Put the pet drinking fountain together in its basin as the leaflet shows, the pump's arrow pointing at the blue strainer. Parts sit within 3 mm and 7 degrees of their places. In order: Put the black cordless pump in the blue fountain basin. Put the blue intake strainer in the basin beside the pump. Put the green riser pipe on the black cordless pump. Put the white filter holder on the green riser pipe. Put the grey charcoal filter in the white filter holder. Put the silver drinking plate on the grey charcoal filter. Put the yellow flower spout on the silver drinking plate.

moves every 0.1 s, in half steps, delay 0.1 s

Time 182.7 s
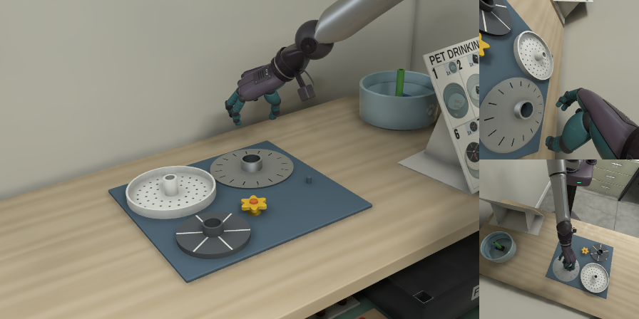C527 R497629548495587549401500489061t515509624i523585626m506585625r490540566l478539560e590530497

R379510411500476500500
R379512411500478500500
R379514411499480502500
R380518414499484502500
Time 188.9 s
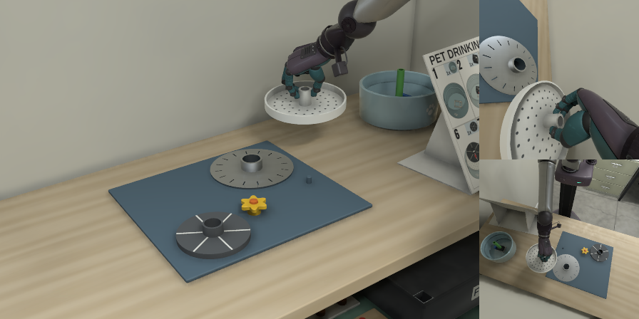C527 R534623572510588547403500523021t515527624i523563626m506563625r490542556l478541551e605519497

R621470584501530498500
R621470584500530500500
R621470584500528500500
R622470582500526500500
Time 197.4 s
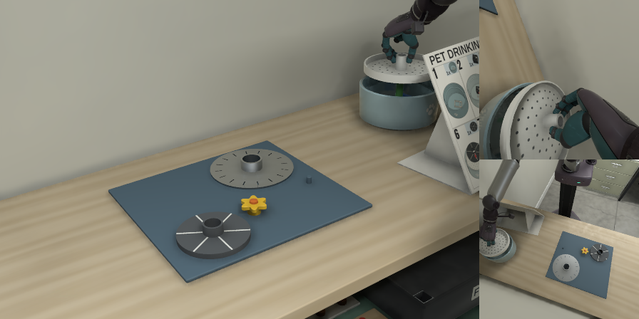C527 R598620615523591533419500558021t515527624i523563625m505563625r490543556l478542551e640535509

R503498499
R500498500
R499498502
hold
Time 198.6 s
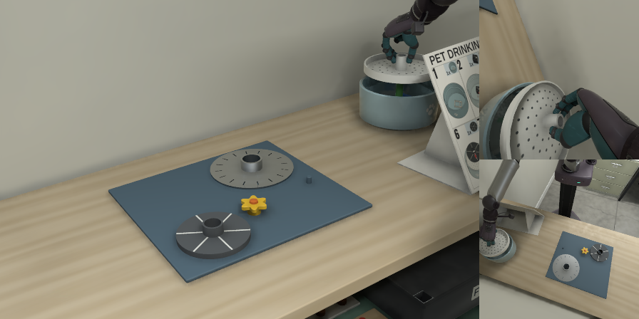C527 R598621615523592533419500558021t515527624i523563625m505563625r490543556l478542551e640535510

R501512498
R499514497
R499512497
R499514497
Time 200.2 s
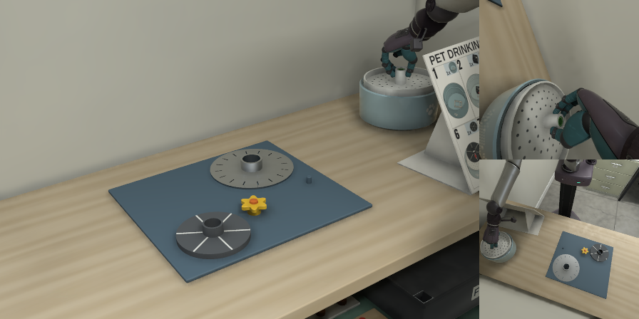C527 R598630616523591533419500558021t514527624i523563625m505563625r490543556l478542551e640541512

R499512497
R500514496
R500514496
R502514496
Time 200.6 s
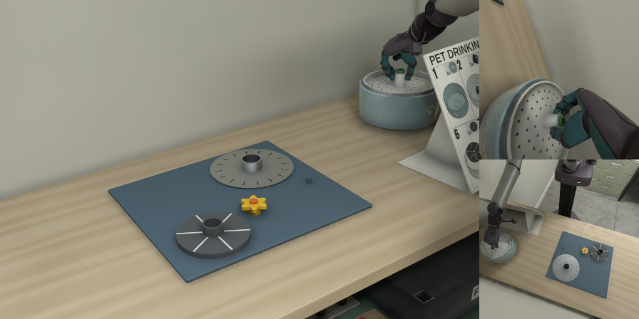C527 R598633615523592533419500558021t515527624i523563625m505563625r490543556l478542551e640542512

R501512498
R501512498
R499512497
R499510497
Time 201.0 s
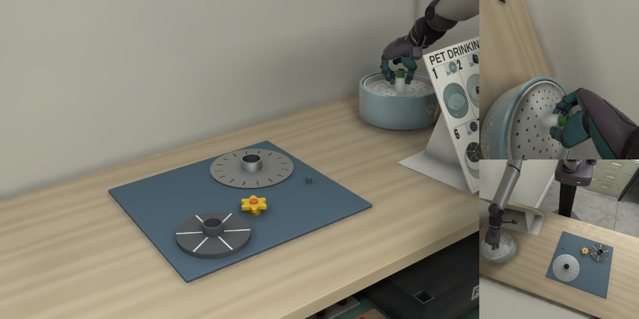C527 R598635615523592533419500558021t515527624i523563625m505563625r490543556l478542551e640544513

R499506497
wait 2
Rt502521494i498488496m500491496
Rt501507499i499496499m500497499
Rt500499500i500501500m500501500
Rt500497500i500503500m500503500
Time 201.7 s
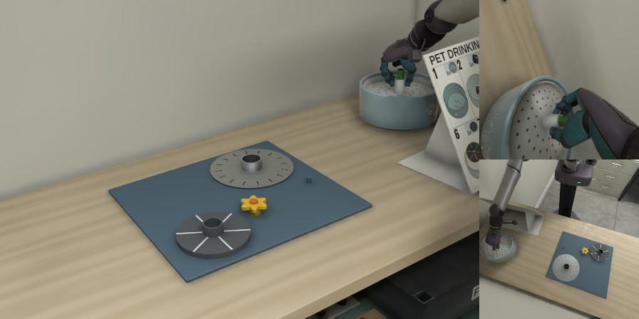C527 R598636616523591533419500558022t514526624i523563625m505563625r490543556l478542551e639545513

Rt500496500i500505500m500505500
Rt501495500i500509500m500508500r500498503l501498502
Rt501497500i500507500m501507500r500497504l500499503
Rt501500500i501504500m501504500r500499505l500499504
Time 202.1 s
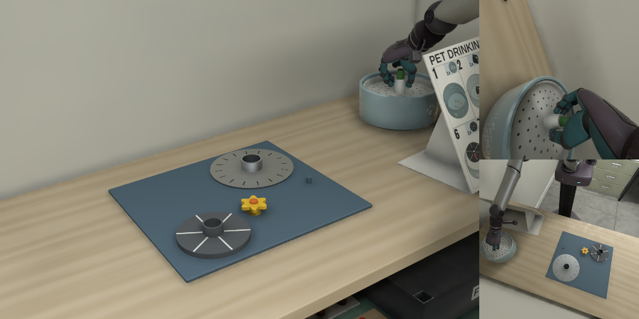C527 R598636615523592533419500558034t515521624i523570626m505570625r490542558l478541552e639545513

Rt500501500r500499503l500499503
Ri500499500l501497504
Rt500501500r500500502l501498503
Rr500500502l501499503
Rr500500502
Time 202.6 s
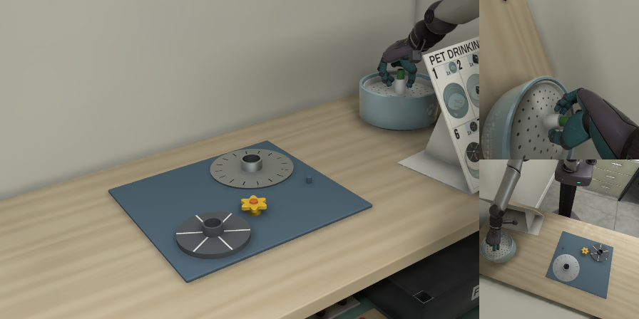C527 R598636615523591533419500558035t515522624i523572625m506572625r490540563l479538558e639545513

Rr500500502
Rr500500502l500501501
Rr500500502
hold
R500494496t500494500i500506500m500506500
R497476492t500482500i500518500m500517500
R490456484
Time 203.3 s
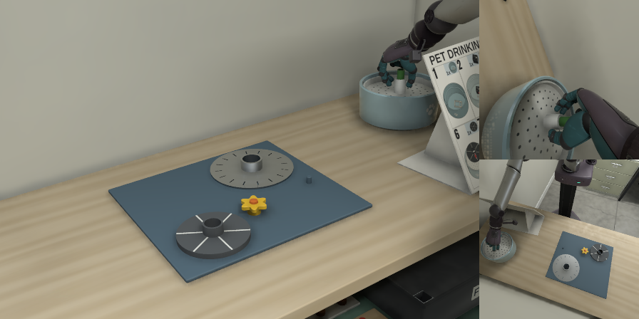C527 R598636615523591533419500558047t515516625i523578626m506579625r490540566l479539559e639544513

R468446457m500511500
R443446430502496501500
R421458403500490500500
R411472387501482498500
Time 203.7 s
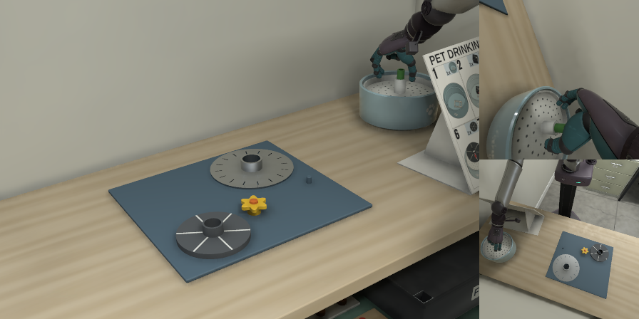C527 R591628607522591534418499557070t515504624i523589625m506590625r490540566l479539559e636532509

R403484379501474498500
R403492376501470498500
R401496375500466500500
R401498375500462500500
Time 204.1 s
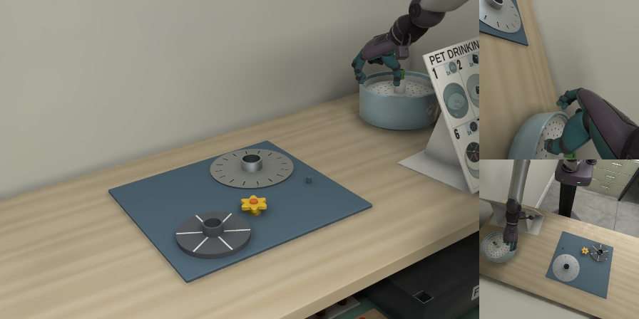C527 R576626590518591538410500544071t515504624i523589625m506590625r490540566l479539559e631522504

R401500375502460501500
R401500375502458501500
R401500375503456499500
R401502375501454498500
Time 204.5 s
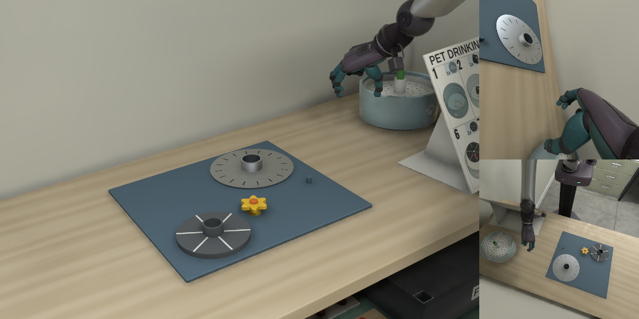C527 R560626571510590542403499524071t515504624i523589625m506590625r490540566l479539559e630518501

R401502375503454499500
R403500376502454501500
R403500376502452501500
R404500377502452501500
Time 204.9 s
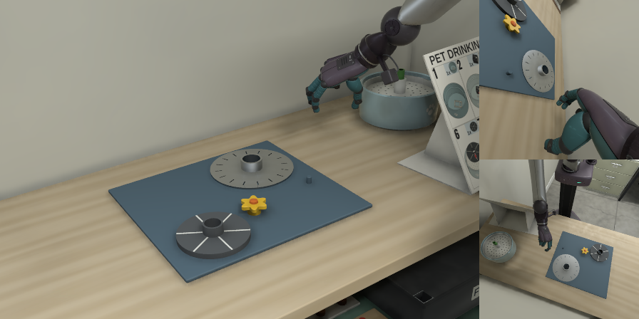C527 R543627553499590544400500499071t515504624i523589625m506590625r490540566l479539559e627518501

R403502376502452501500
R402500378502452501500
R403502376502452501500
R402500378502452501500
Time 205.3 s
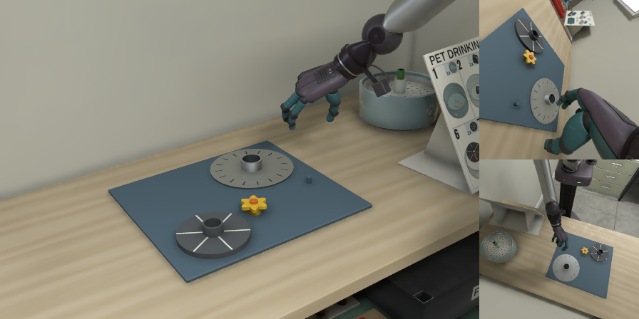C527 R527627534488589543403500474071t515504624i523589625m506590625r490540566l479539559e623521503

R403500379502454501500
R403500379501456503500
R403500379501458503500
R403502379501460503500
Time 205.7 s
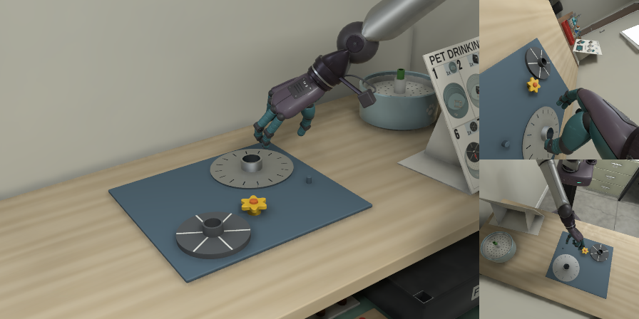C527 R512628516478589540412500452071t515504624i523589625m506590625r490540566l479539559e615526505

R402502378502462501500
R403506379502464501500
R403510379500466500500
R404520382499470502500
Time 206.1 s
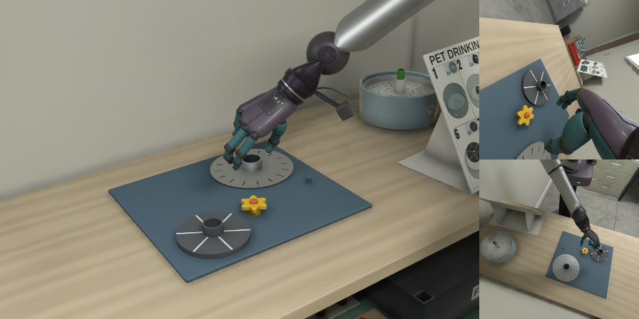C527 R496628497470589536424500435071t515504624i523589625m506590625r490540566l479539559e603531504

R410536389499476502500
R418552400
R441566424
R466566452
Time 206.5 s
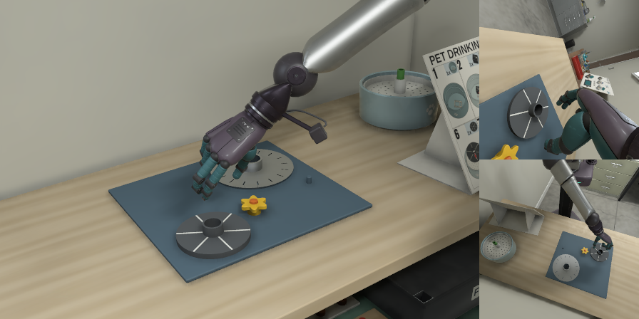C527 R483634483466589532431500428071t515504624i523589625m506590625r490540566l479539559e592537501

R485550477
hold
hold
R503502499
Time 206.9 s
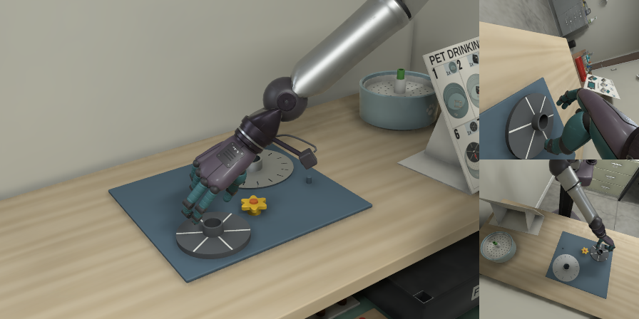C527 R479642479466588532431500428071t515504624i523589625m506590625r490540566l479539559e583541498

hold
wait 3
R505498503
hold
hold
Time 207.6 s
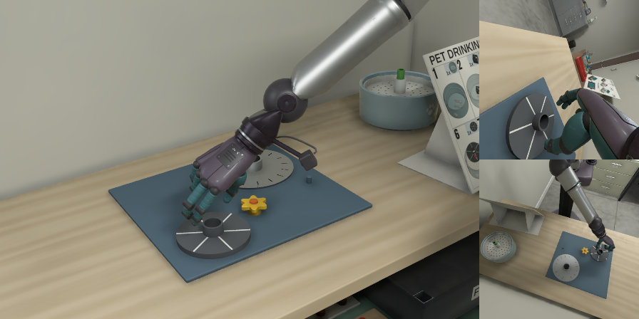C527 R480642479466588532431499428071t515504624i523589625m506590625r490540566l479539559e584542499

hold
hold
R503512499t500506500i500495500m500495500
R503526499
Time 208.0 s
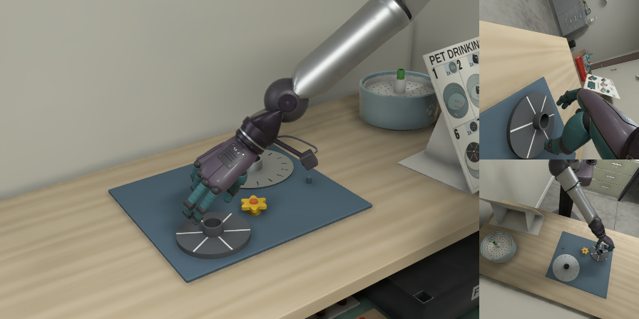C527 R480642479466588532431499428069t515505624i523589625m506589625r490540566l479539559e584542499

R502540501503498499500m500495500
R502544501t500505500i500495500m500495500
R502542501t500505500i500495500m500495500
R504534500i500495500m500495500
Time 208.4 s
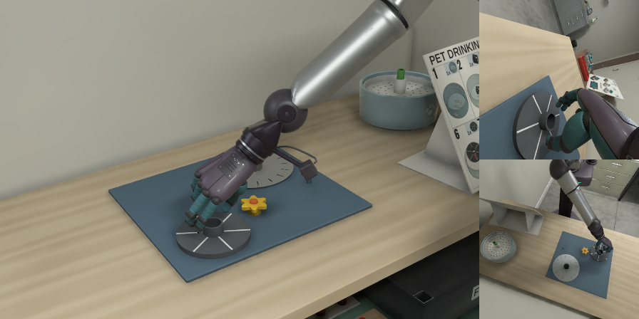C527 R480649479466588532431501427055t515512624i523582625m506582625r490540566l479539559e582546499

R504522500t500504500i500495500m500495500
Rt500504500i500495500m500495500
Rt500504500i500495500m500495500
Rt500504500i500495500m500495500
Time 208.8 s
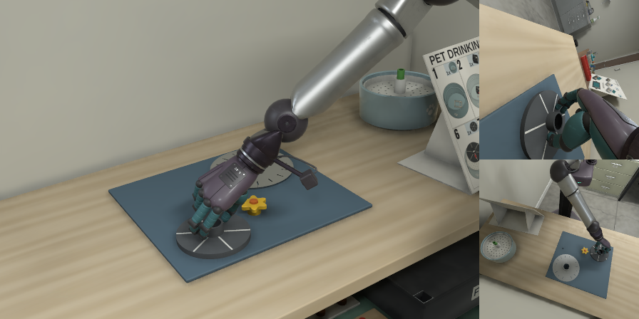C527 R480652479466588533432501427046t515516624i523576625m506576625r490540566l479539559e581548499

Rt500504500i500495500m500495500
Rt500504500i500495500m500495500
Rt500504500i500495500m500495500
Rt500504500i500495500m500495500
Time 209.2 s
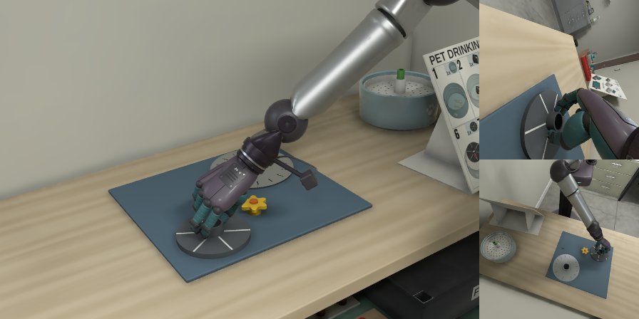C527 R480652479466588533432501427035t515520625i523570626m506570626r490540566l479539559e581548499

Rt499500500i500499500m500499500
Rt500511498i500495499m500495498r500500499l500500499
Rt502522494i499491497m500491496r500500497l500500497
Rt503530491i499486496m499487495
R503494499r500500497
R501476498499502502500i498485496m500485495r500500497l501501498
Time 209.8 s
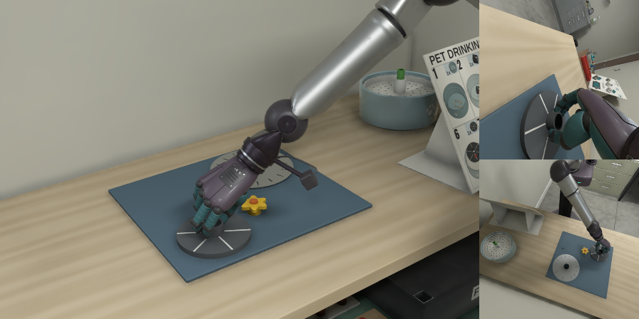C527 R480652479466588533432501427031t516522624i524568625m506569625r490540563l479539557e581548499

R504452502497502501500l501501498
R513424515r500500497l501501498
R531408533498502499500t502528491r500500497l500500498
R553410560500508500500
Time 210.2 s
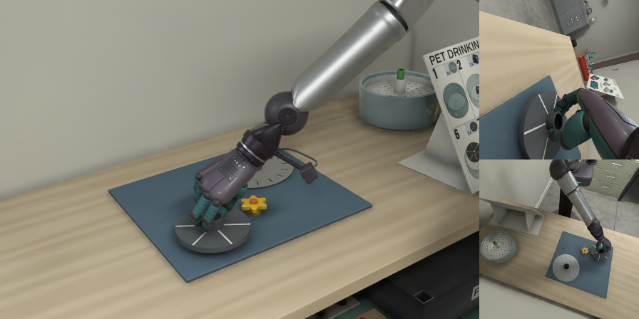C527 R480647480466588532431500428031t516522624i524568625m507568625r490540560l479540555e583545499

R572422580500516500500i498486496r500501498l500500498
R586442598500524500500
R593454606500530500500
R597466610500534500500m499486494r499501499l500501499
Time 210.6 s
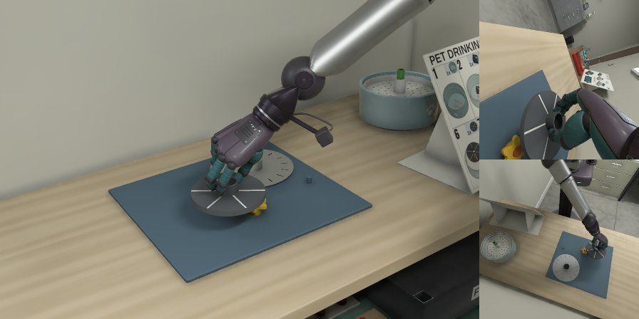C527 R489634490468588534426499432031t516522624i524568625m507568626r491541558l479540552e595535502

R597472610500536500500
R598476613500538500500
R598478613500540500500r500501499l500501499
R597478615500542500500
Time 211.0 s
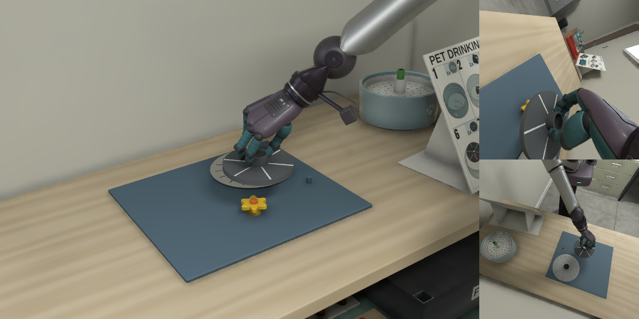C527 R506629510476588540414499449031t516522624i524568625m506568625r490542557l478541552e610524503

R598478613500542500500
R596478614501544498500
R596478612501546498500
R596478614501546498500
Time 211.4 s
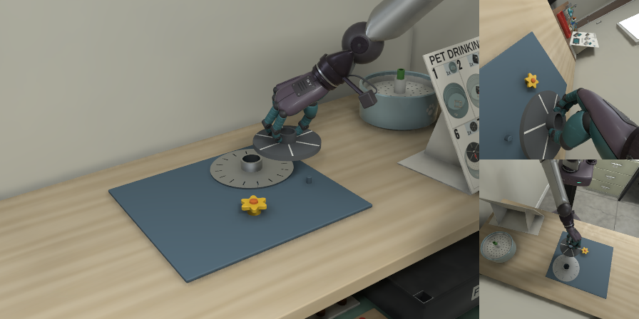C527 R521626527485589544405499470031t516522624i524568625m506568625r490542556l478542551e617517500

R596478614500546500500
R597478615500546500500
R597478615500548500500
R596478614500548500500
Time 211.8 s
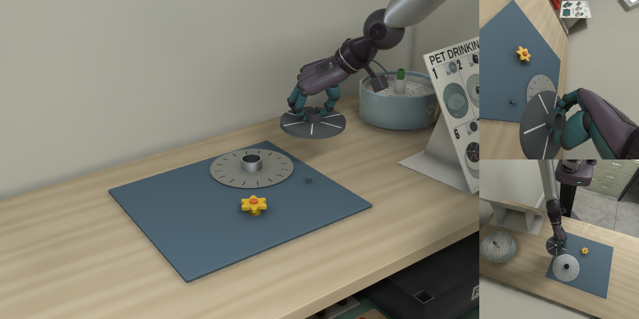C527 R537623545497589546400500494031t516522624i524568625m506568625r490542556l478542551e621513497

R596478614503546499500
R596478614503546499500
R597476615501544498500
R597476615500544500500
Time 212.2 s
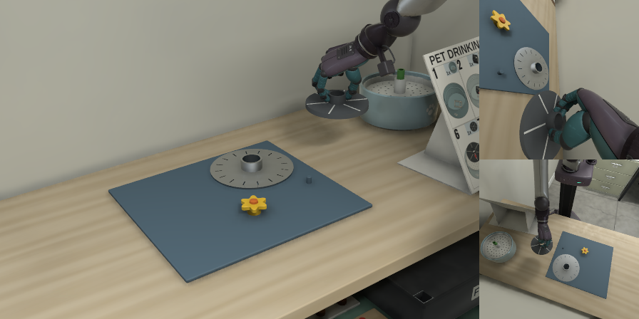C527 R552620562508589546402500519031t516522624i524568625m506568625r490542556l478542551e622510495

R597476615500542500500
R597478615502542501500
R596478614503540499500
R596478614501538498500
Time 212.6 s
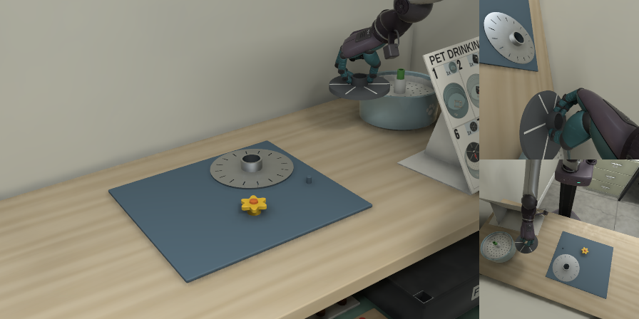C527 R567617580518589542409500541031t516522624i524568625m506568625r490542556l478542551e623512496

R596478614501534498500
R597482615500532500500
R597486615502528501500
R596492612502520501500
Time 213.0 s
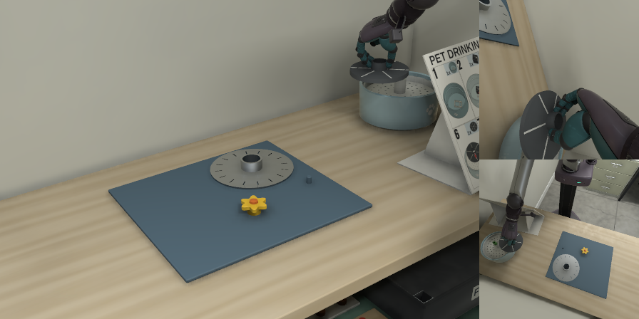C527 R580614595525589538416500555031t516522624i524568625m506568625r490542556l478542551e624515499

R591500605
R574516581
R553530555
R529528528
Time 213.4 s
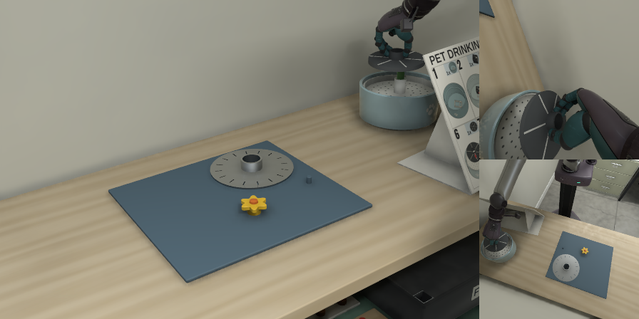C527 R595614612528589536422500562031t516522624i524568625m506568625r490542556l478542551e631525505

hold
hold
hold
hold
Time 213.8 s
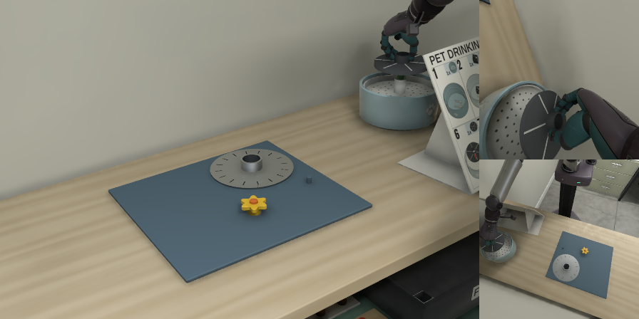C527 R598618616528589536422500562031t516522624i524568625m506568625r490542556l478542551e633530508

hold
hold
R497498496
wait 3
R500496496
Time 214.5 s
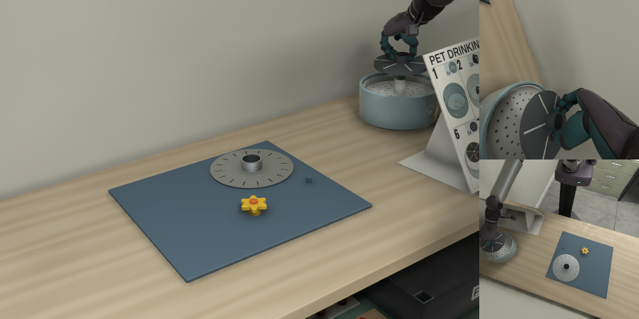C527 R598618616528589537422500562031t516522624i524568625m506568625r490542556l478542551e633530508

hold
hold
hold
R501502498497500501500
R502508496495500502500
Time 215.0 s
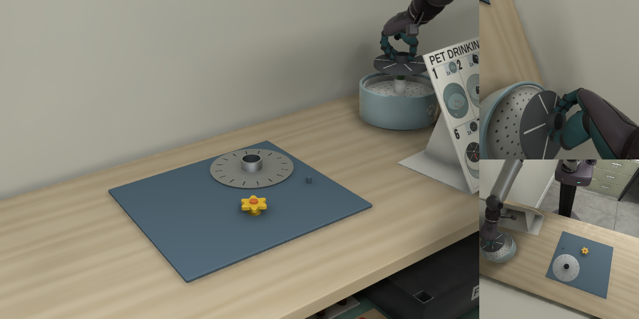C527 R598618615528589537422499562031t516522624i524568625m506568625r490542556l478542551e633530508

R502518496
R502526496495500502500
R501532498
R499532497
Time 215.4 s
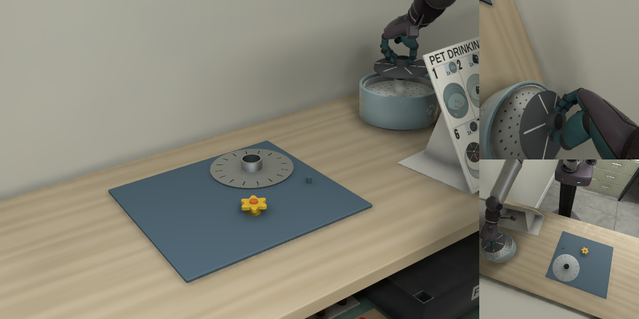C527 R598622615528590534422501562031t516522624i524568625m506568625r490542556l478542551e634533509

R499524497
R499516497
hold
hold
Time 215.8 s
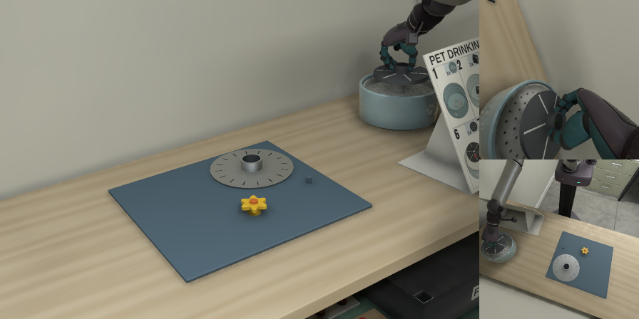C527 R598626615527590534422501562031t516522624i524568625m506568625r490542556l478542551e634535510

hold
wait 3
R502500496499498502500
R501502498
hold
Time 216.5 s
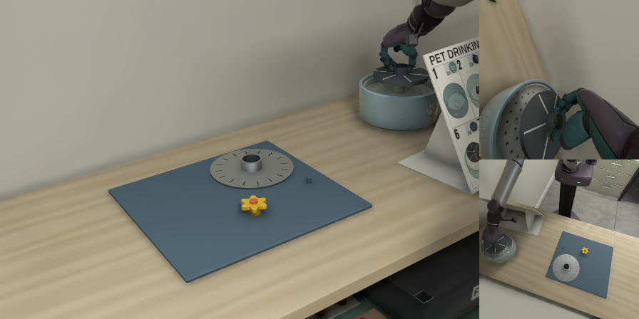C527 R598626615527590533421501562031t516522624i524568625m506568625r490542556l478542551e635535510

R501502498
R499502497
R500504496
hold
